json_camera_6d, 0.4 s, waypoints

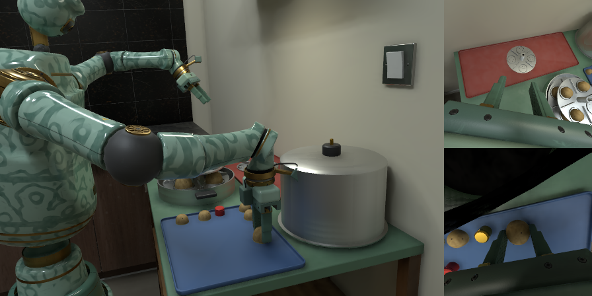R 92 191 774, 7 97 24, 27 22 -94, 41. L -64 -188 1317, 68 74 4, -22 25 -94, 44. Base. Camera 399, -6 -97 -24
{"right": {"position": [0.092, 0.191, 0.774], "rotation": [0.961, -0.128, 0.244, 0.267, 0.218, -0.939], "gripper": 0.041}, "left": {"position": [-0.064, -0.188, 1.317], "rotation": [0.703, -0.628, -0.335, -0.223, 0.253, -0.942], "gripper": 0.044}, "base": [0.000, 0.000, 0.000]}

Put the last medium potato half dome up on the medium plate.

{"right": {"position": [0.089, 0.180, 0.775], "rotation": [0.959, -0.129, 0.252, 0.275, 0.217, -0.937], "gripper": 0.001}, "left": {"position": [-0.064, -0.188, 1.317], "rotation": [0.703, -0.628, -0.335, -0.223, 0.253, -0.942], "gripper": 0.044}, "base": [0.000, 0.000, -0.001]}
